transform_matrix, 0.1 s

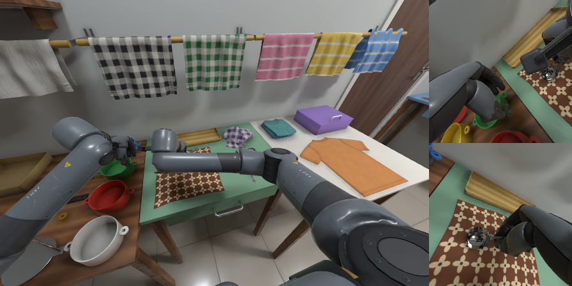R 612 -1 837, -1 2 -100, 93 -38 -2, 0, tips 17 43 122, 24 52 124, 6 48 123, -14 42 57. L 601 173 915, 1 0 -100, -98 18 -1, 34, tips 16 -22 123, 26 -72 125, 6 -72 125, -13 -40 67. Base. Head -17 40. Camera 131 -25 1321, 73 -23 -64, -30 -95 0
right matrix: 0.379 0.925 -0.013 0.612 0.925 -0.379 0.021 -0.001 0.015 -0.020 -1.000 0.837; gripper: 0.000; thumb: 0.017 0.043 0.122; index: 0.024 0.052 0.124; middle: 0.006 0.048 0.123; ring: -0.014 0.042 0.057
left matrix: -0.178 -0.984 0.008 0.601 -0.984 0.178 0.000 0.173 -0.001 -0.008 -1.000 0.915; gripper: 0.034; thumb: 0.016 -0.022 0.123; index: 0.026 -0.072 0.125; middle: 0.006 -0.072 0.125; ring: -0.013 -0.040 0.067
base: 0.000 0.000 0.000
head: -0.302 0.699

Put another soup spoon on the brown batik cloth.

right matrix: 0.373 0.928 -0.009 0.614 0.927 -0.373 0.029 0.004 0.023 -0.019 -1.000 0.836; thumb: 0.018 0.049 0.120; index: 0.024 0.048 0.123; middle: 0.006 0.045 0.122; ring: -0.013 0.042 0.057
left thumb: 0.017 -0.021 0.123
